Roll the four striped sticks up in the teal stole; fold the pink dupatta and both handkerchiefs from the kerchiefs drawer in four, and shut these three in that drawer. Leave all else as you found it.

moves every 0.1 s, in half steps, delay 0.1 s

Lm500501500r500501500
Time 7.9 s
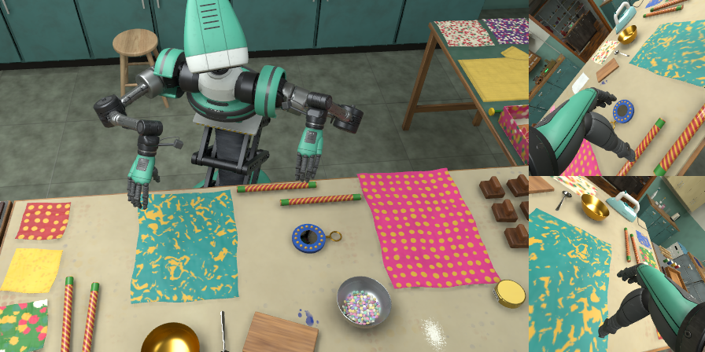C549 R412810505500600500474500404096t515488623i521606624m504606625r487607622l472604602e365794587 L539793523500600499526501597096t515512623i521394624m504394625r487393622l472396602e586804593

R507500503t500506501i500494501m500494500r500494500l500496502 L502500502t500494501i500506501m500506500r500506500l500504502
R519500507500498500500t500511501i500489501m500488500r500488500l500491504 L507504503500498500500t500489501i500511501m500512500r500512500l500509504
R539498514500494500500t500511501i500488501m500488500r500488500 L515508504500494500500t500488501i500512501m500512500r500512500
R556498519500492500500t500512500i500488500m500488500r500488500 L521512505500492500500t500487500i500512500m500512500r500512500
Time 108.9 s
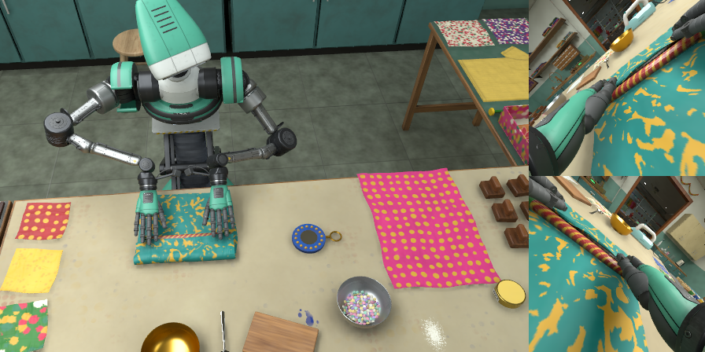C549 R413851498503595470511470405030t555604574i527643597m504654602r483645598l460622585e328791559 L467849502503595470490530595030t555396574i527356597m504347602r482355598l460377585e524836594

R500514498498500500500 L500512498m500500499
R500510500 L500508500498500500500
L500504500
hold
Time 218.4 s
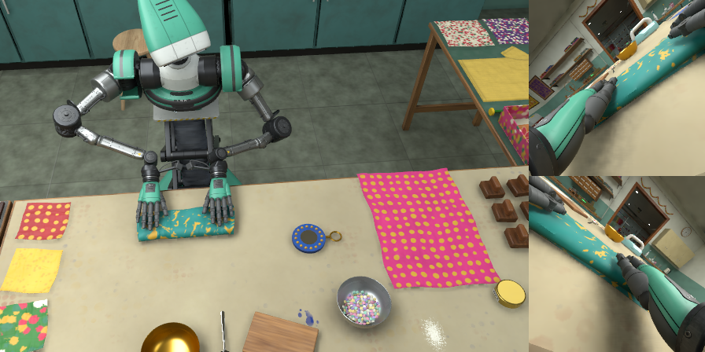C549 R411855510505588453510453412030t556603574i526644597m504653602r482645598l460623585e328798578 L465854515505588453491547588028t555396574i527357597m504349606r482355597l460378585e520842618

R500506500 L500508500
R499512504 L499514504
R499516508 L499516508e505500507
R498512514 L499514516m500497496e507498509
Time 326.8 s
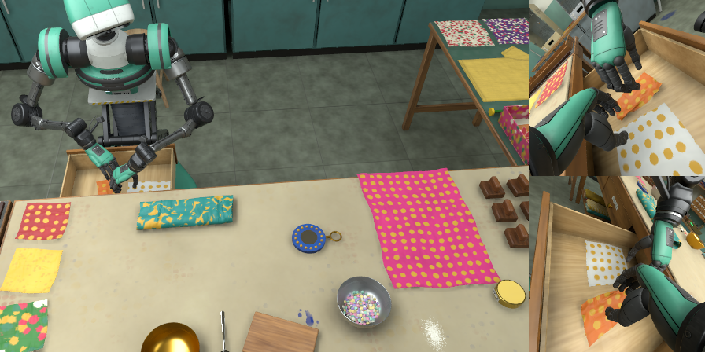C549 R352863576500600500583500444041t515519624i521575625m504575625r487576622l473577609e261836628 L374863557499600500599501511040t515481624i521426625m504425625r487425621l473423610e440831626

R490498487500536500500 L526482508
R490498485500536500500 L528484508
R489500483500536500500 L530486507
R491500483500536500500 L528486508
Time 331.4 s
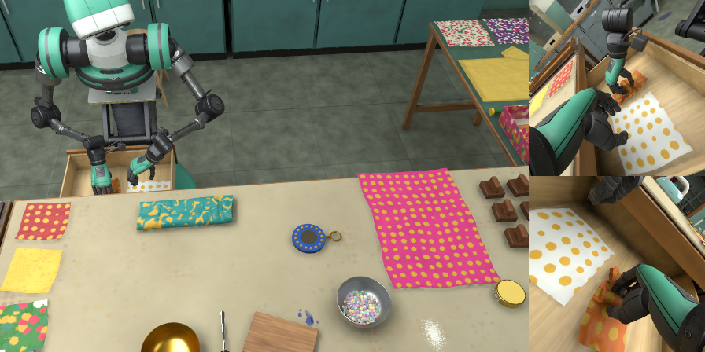C549 R350885564500600500526500403025t515524625i521563626m504565625r487562622l472566609e275846638 L390855561500600500599500511040t515481624i521426625m504425625r487425621l473423610e450827632

Rt500507500i500494500m500495500r500494500l500494500
Rt500507500i500494500m500494500r500494500l500494500
Rt501508500i500494500m500494500r500494500l501494500
Rt501508499i500493499m500494499r500494500l501494500
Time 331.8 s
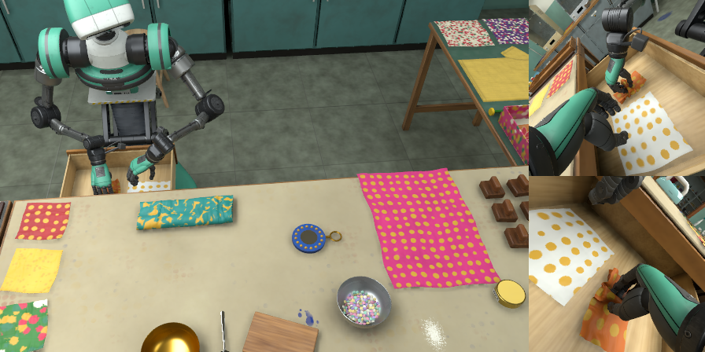C549 R350884564500600500526499403012t514530625i521556626m504559626r487555622l472558610e275846637 L390855561500600500599500511040t515481624i521426625m504425625r487425621l473423610e450827632

Rt501508499i500493499m500494500r500494500l500494500
Rt500508499i500494499m500495500r500495500l500494500
Rt500502500m500495500
Rm500494500
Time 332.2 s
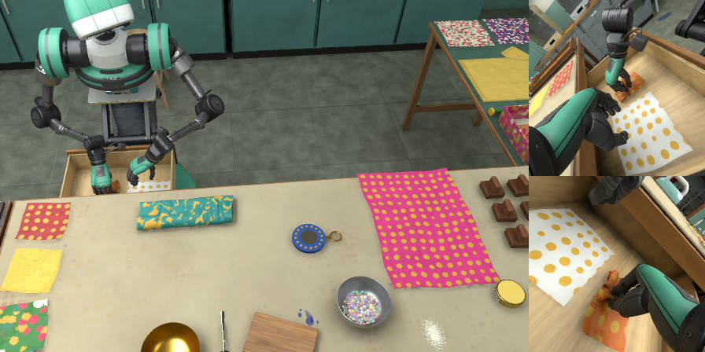C549 R350884564500600499526499403001t515535625i521550626m504552626r487548622l472551610e275846638 L390855561500600500599500511040t515481624i521426625m504425625r487425621l473423610e450827632

Rt501512497i499495498m500498499
Rt502524491i499489495m501496497
Rt504535484i498484492m501493495
Rt505536483i497483492
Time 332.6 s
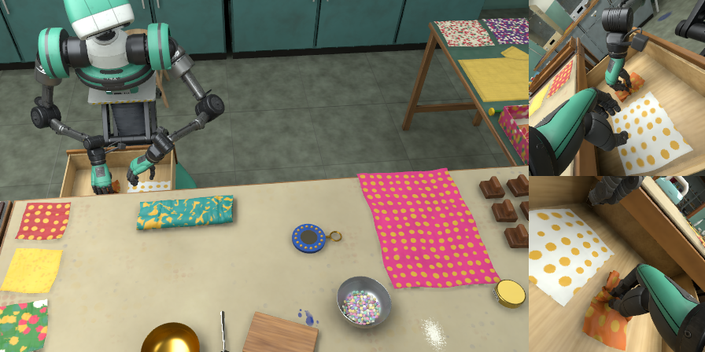C549 R350884564500600499526499403000t514536625i522547625m504549625r487547622l472549610e275846637 L390855561500600500599500511040t515481624i521426625m504425625r487425621l473423610e450827632

Rt505534484
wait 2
R498502500
R498494500
R496480503
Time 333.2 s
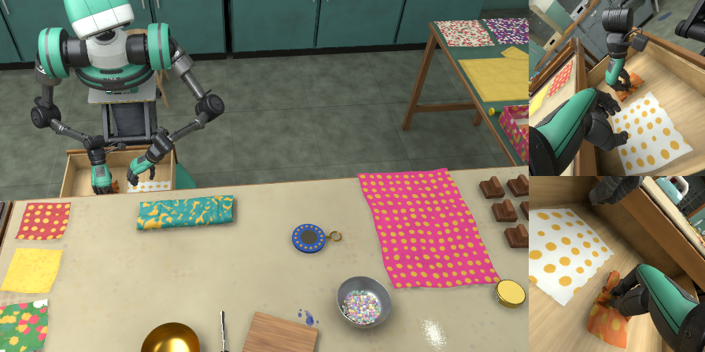C549 R350884564500600499526499403000t514538624i522548625m504549625r487547622l472549610e275846638 L390855561500600500599500511040t515481624i521426625m504425625r487425621l473423610e450827632

R496468503e492496489
R494464503500502500500
R492464503
R489464506506504501500
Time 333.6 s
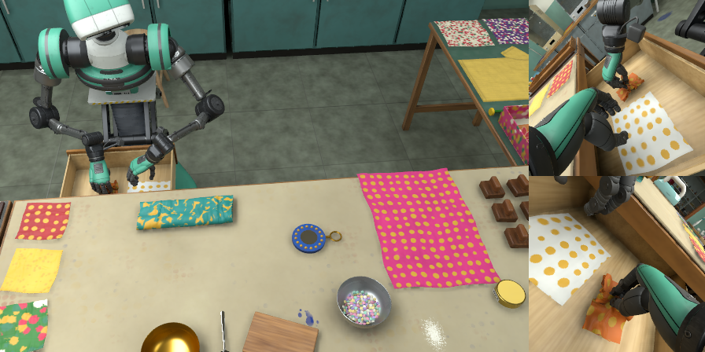C549 R349879565500600500525499403000t513539624i522548625m504549625r487547622l472549610e273845636 L390856561500600500599500511040t515481624i521426625m504425625r487425621l473423610e450827632

R483466509511504502500
R480470511515504504500
R476474512517504505500
R476476512519504505500
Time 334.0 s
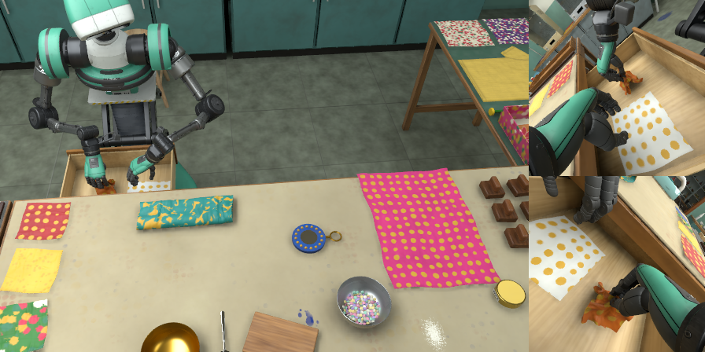C549 R346872567499600506522506403000t513539624i522548625m504549625r487547622l472549610e273845634 L390855561500600500599500511040t515481624i521426625m504425625r487425621l473423610e450827632

R474478512521506505500
R472482515523506506500
R472488517525504506500
R470492517527504506500
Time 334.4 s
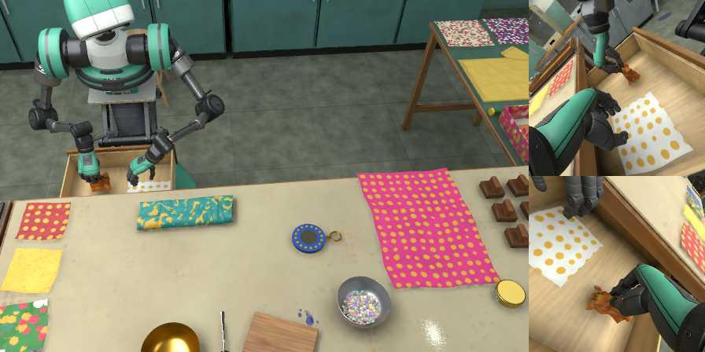C549 R340867570496598522518522404000t513539624i522548625m504549625r487547622l472549610e274844632 L390855561500600500599500511040t515481624i521426625m504425625r487425621l473423610e450827632

R471494519527504506500
R473496519527504506500
R472496517527504506500
R472498517527504504500e492490485
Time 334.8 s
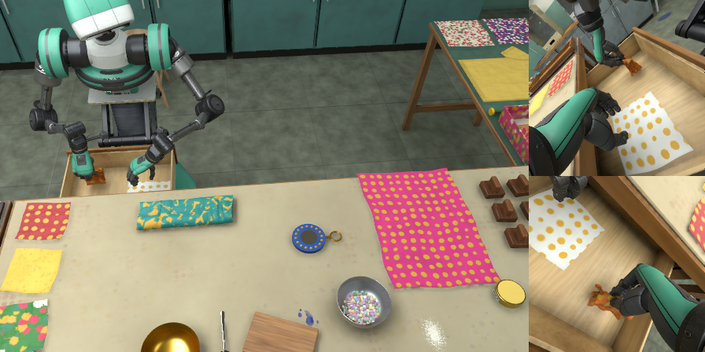C549 R334866575494591541514541410000t513539624i522548625m504549625r487547622l472549610e275844630 L390855561500600500599500511040t515481624i521426625m504425625r487425621l473423610e450827632

R475498518527504504500e478482477
R474500516525504504500e465472469
R478502516523504504500e458468466
R484500513519502503500e468472475
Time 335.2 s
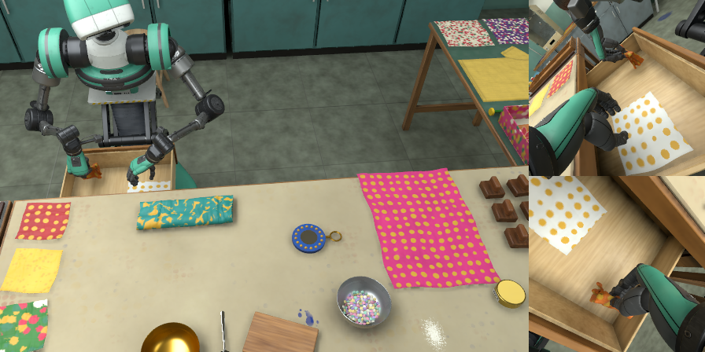C549 R328865580493581558510559420000t513539624i522548625m504549625r487547622l472549610e271841625 L390855561500600500599500511040t515481624i521426625m504425625r487425621l473423610e450827632

R489500508514502502500e481482485
R495498505e491490493
hold
hold
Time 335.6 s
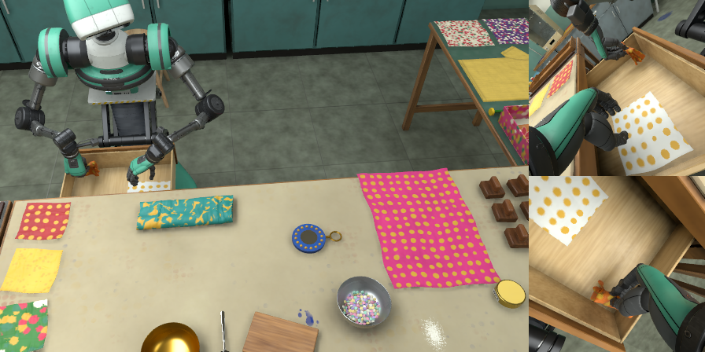C549 R326865582493574566508567426000t513539624i522548625m504549625r487547622l472549610e266836621 L390856561500600500599500511040t515481624i521426625m504425625r487425621l473423610e450827632

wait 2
R500500500
hold
R500504498
R501508496502500500500e495494493
R501514494e492490487
R500518490502500502500e494490489
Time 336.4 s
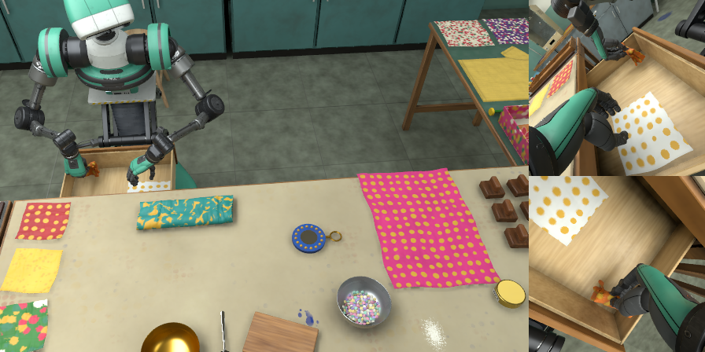C549 R326866582493574567508567426000t513539624i522548625m504549625r487547622l472549610e265836621 L390856561500600500599500511040t515481624i521426625m504425625r487425621l473423610e450827632

R500520488e496490488
R502520486e496490490
R502522486e496492490
R502520486e496492488
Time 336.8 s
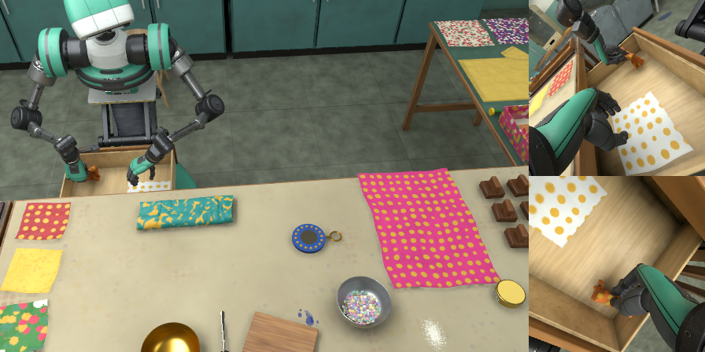C549 R326870579492573568508568427000t513539624i522548625m504549625r487547622l472549610e264834618 L390856561500600500599500511040t515481624i521426625m504425625r487425621l473423610e450827632

R501520484498500498500
R503518481496500499500
R503516481494500499500
R503516483492500499500
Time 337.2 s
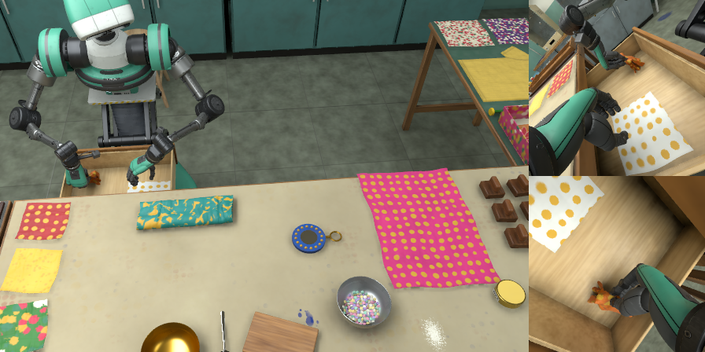C549 R326875575493574567508567426000t513539624i522548625m504549625r487547622l472549610e264833617 L390856561500600500599500511040t515481624i521426625m504425625r487425621l473423610e450827632

R503516483489500498500
R501514482489500498500
R501512480488500498500
R502510477486500498500
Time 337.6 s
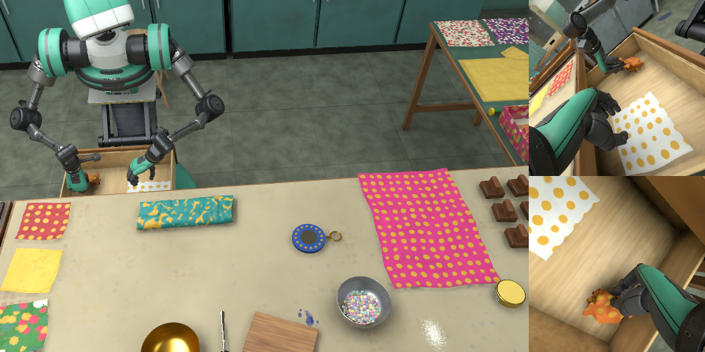C549 R327878571493578562509562422000t513539624i522548625m504549625r487547622l472549610e265833617 L390856561500600500599500511040t515481624i521426625m504425625r487425621l473423610e450827632

R503510479484500499500
R502508477482500499500
R502506477481500497500
R502504477481500497500
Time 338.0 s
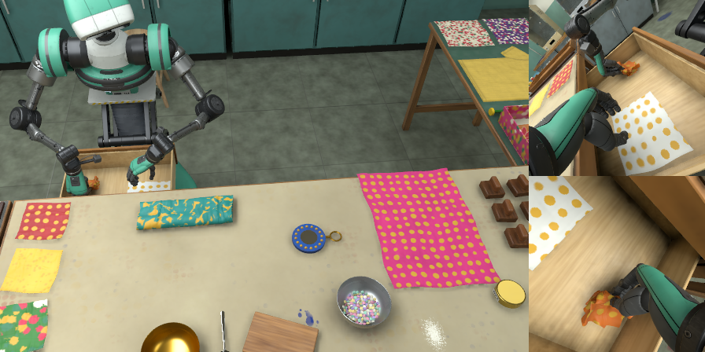C549 R327881566494585552510552415000t513539624i522548625m504549625r487547622l472549610e264833617 L390856561500600500599500511040t515481624i521426625m504425625r487425621l473423610e450827632

R503504479479502497500
R503504479479502497500e498508514
R503504483484500499500
R502502489490500500500
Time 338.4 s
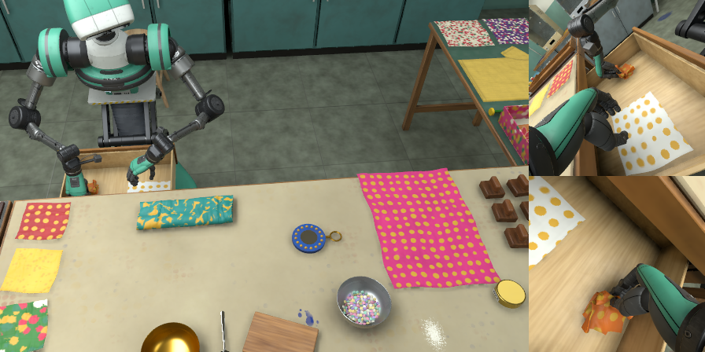C549 R328882560496592539510539408000t513539624i522548625m504549625r487547622l472549610e263834620 L390856561500600500599500511040t515481624i521426625m504425625r487425621l473423610e450827632

R501500496494500499500
hold
hold
R500500498498500500500
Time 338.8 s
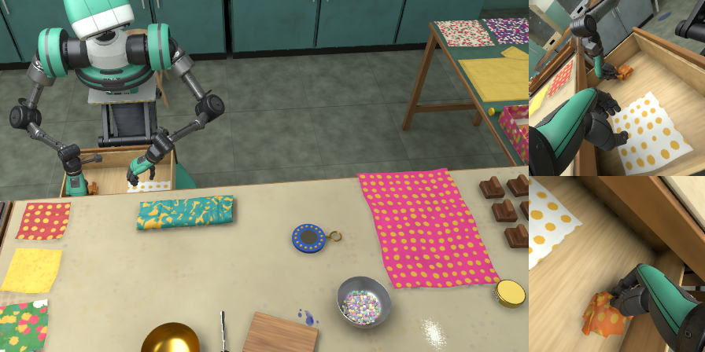C549 R328882559496594534510534407000t513539624i522548625m504549625r487547622l472549610e263834621 L390856561500600500599500511040t515481624i521426625m504425625r487425621l473423610e450827632

Rt505525489i498488495m500496498r500503500l499503500
R500498498496500499500t503508496i499503499m500506499r500511501l499510501
R500498498491500497500t502492500i498514501m500514501r500519502l500515500
R501498496489500498500t501487501i497517501m500513501r500512500
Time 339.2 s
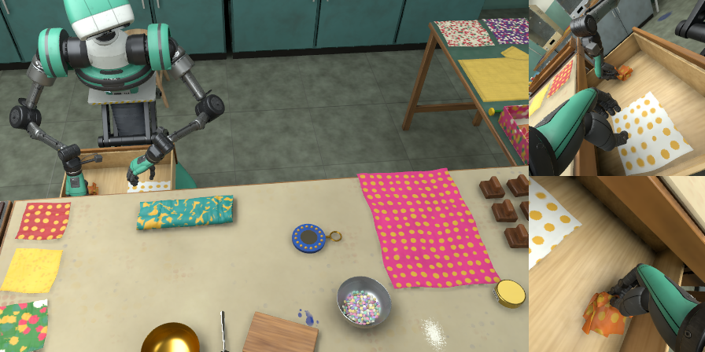C549 R328882558496595532511532406000t514541624i525548625m504552625r487551622l472553610e262834621 L390856561500600500599500511040t515481624i521426625m504425625r487425621l473423610e450827632

R501498494488500498500t502484502i498515500m500510501r501507499l501505499
R501500492486500498500t500493501i499507500m500504500r500503498l500505499
R500500490484500499500t500499500i499501500l500504500
R500500488484500499500i500499500
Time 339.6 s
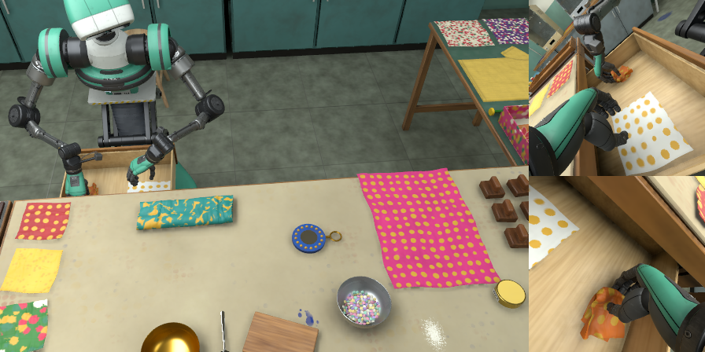C549 R328882556498597523511523403024t515527625i521567625m504565625r488564622l472565609e261834623 L390856561500600500599500511040t515481624i521426625m504425625r487425621l473423610e450827632

R502500488484500499500
R504500487486500498500
R502498488486500498500
R502498488488500498500
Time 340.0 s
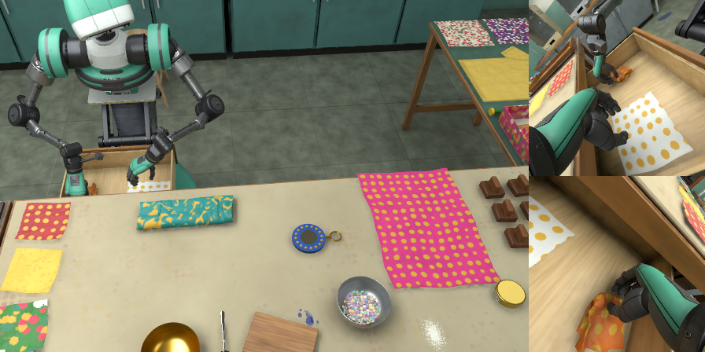C549 R329882553499599511511512401022t515528624i521566625m504565625r487566621l472568609e260834625 L390856561500600500599500511040t515481624i521426625m504425625r487425621l473423610e450827632

R500500490492500499500
R501502492494500499500
R501500496
hold
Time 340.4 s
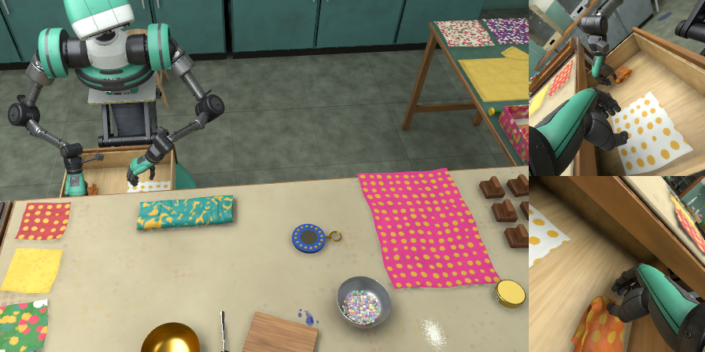C549 R329882550499600504511504401022t515528624i521566625m504565625r487566621l472568609e259835626 L390856561500600500599500511040t515481624i521426625m504425625r487425621l473423610e450827632

R500498498498502500500
hold
R500500502500500500500
hold
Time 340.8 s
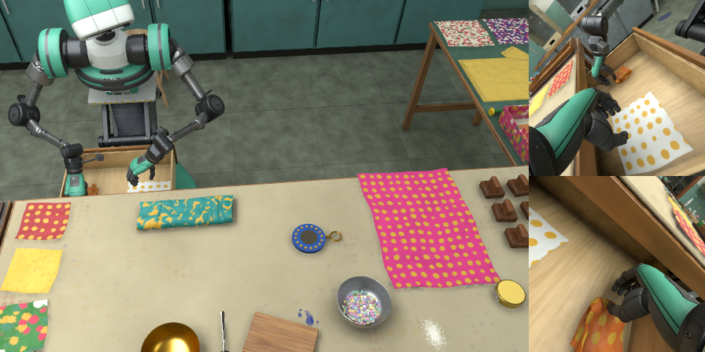C549 R329882550499600503511503401022t515528624i521566625m504565625r487566621l472568609e259835626 L390856561500600500599500511040t515481624i521426625m504425625r487425621l473423610e450827632

R500500500
hold
R500494500t500495500i500505500m500505500r500506500l500505500
R500486502498500500500t500491500i500509500m500509500r500510500l500509500
R503474504496500499500m500508500
R503464506496500499500t500495500
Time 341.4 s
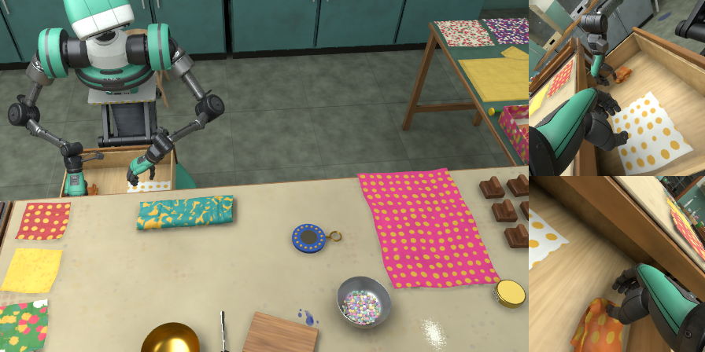C549 R329880550500600502511502401035t515522625i521572626m504572625r487573621l472575610e259835626 L390856561500600500599500511040t515481624i521426625m504425625r487425621l473423610e450827632

R505456507496498501500
R507452509498494500500
R510452515500488500500
R513454520500482500500
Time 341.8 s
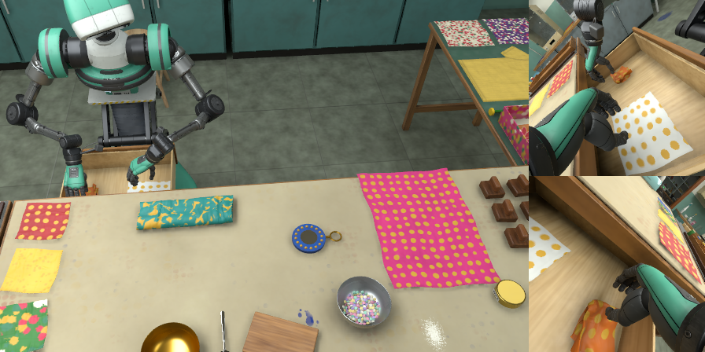C549 R331871552500600500514500401041t515519624i521574626m504575625r487576621l472577609e258833625 L390856561500600500599500511040t515481624i521426625m504425625r487425621l473423610e450827632

R516458522500478500500
R516464524500476500500e484480490
R514472522500478500500
R511480517500482500500
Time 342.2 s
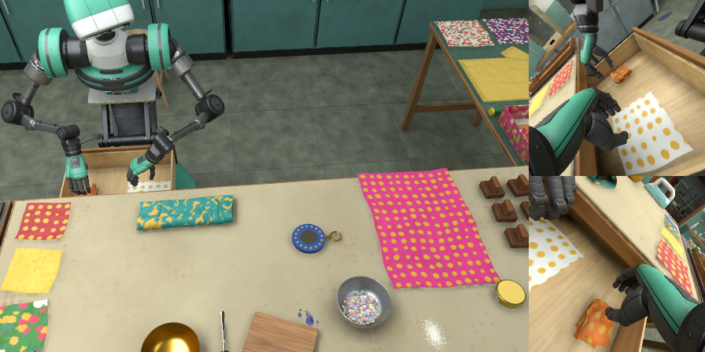C549 R334862557500600499530500405041t515519624i521574626m504575625r487576621l472577609e255830624 L390855561500600500599500511040t515481624i521426625m504425625r487425621l473423610e450827632

R506490509502488500500
R503494504
hold
hold
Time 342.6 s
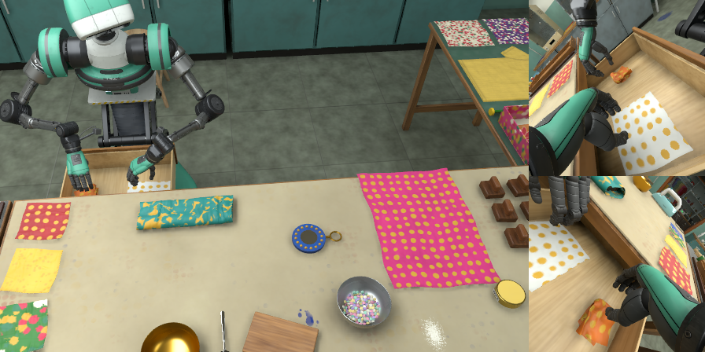C549 R335860558500600500537500407041t515519624i521574626m504575625r487576621l472577609e254829623 L390856561500600500599500511040t515481624i521426625m504425625r487425621l473423610e450827632

hold
R500500498500494500500t500503500i500499500m500499500r500496500l500497500 L501502504i500501500m500501500r500504500l500503500
R501500496500488500500t501509499i500496500m500498500 L499506508t501492499i500503499m500502499l500504500
R503500493500478500500t500503500i500497500m500498500r500499500l500499500 L498510514t500498500i500501500m500502500r500501500l500500499
R505498491500470498500t500505499i500497499m500498499r500499500l500499500 L499514520t500496500i500502500r500501500l500501500
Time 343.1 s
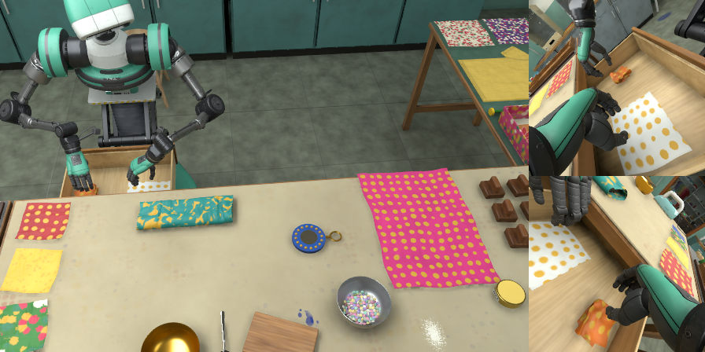C549 R335860558500600500541500409036t515522624i521573626m504574625r487573621l472575609e253828623 L390856562500600500599500511038t515479624i521427625m504426625r487428621l473425610e451827633

R507498491500468498500t499498500i500499500m500498500 L500516522t501487497i500507499m500504499l500501500
R509500493500466500500 L500518522t500501500i500499500m500501500
R511500492500464500500 L500518522t500494499i500503500m500503500
R511498492500464498500 L500520522t499507502i500498501m500500501
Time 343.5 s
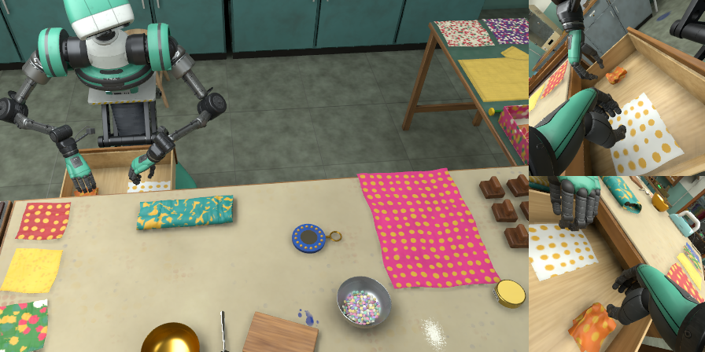C549 R337860556500600500561500421032t515524624i521571625m504571625r487572621l472574609e252825621 L390860566500600500599500511025t516470622i521431624m504430625r487428621l473426609e452829637

R511498492500464498500 L499522518
R511500494500464500500 L499524516m500499500
R513498494500464500500 L499524516
R514498496500464500500 L500526514
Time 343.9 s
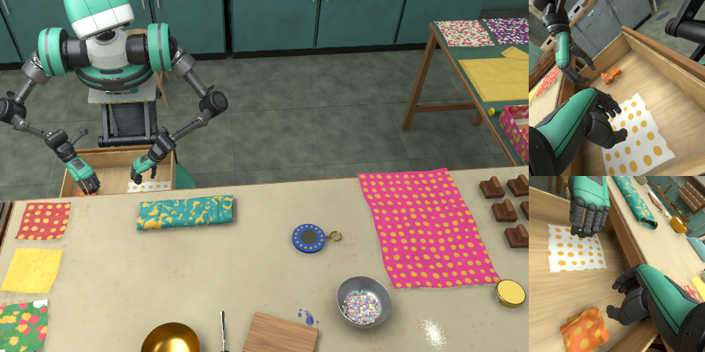C549 R339860554500600500580500440033t515523624i521571625m504571625r487572621l472574609e252823617 L390865570500600500599500511032t515476624i521429625m504430625r487429621l473427609e454830642

R514500498500464500500 L500526512
R516502497500464498500 L500528510
R518504497500464498500 L499528508
R520506497500464500500 L499528508
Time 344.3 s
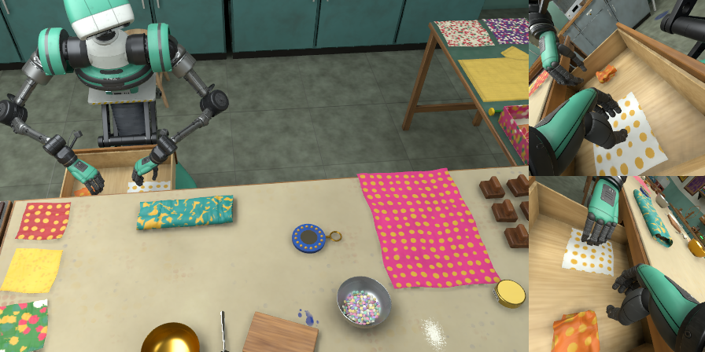C549 R342861554500600500593500464033t515523624i521571625m504571625r487572621l472574609e255822613 L390870573500600500599500511033t515477624i521429625m504429625r487429621l473427609e454831645

R522506499500464500500 L499528506
R522508499500464500500 L499528506
R520510501500466500500 L499526504
R520508501500468500500 L500524502
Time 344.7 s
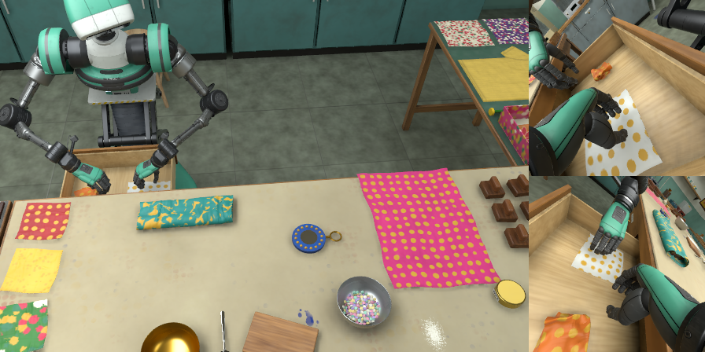C549 R347862553500600500600500491033t515523624i521571625m504571625r487572621l472574609e261823607 L390877574500600500599500511033t515477624i521429625m504429625r487429621l473427609e453832647

R518506501500474500500 L500520502
R512504500500482500500 L500514502
hold
R502500500
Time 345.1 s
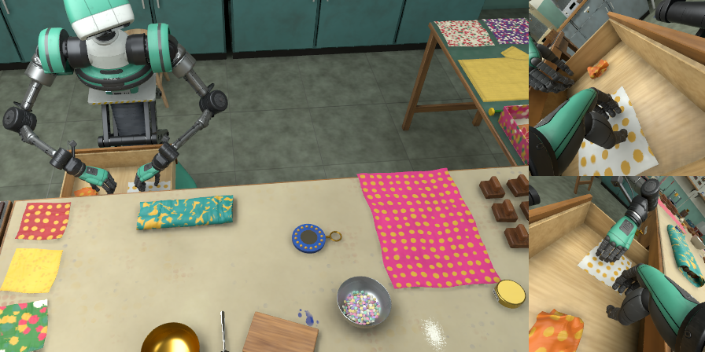C549 R351864553500600500599500510033t515523624i521571625m504571625r487572621l472574609e267823604 L390881574500600500599500511033t515477624i521429625m504429625r487429621l473427609e453833648

hold
L500500500
L500502500
L500506500
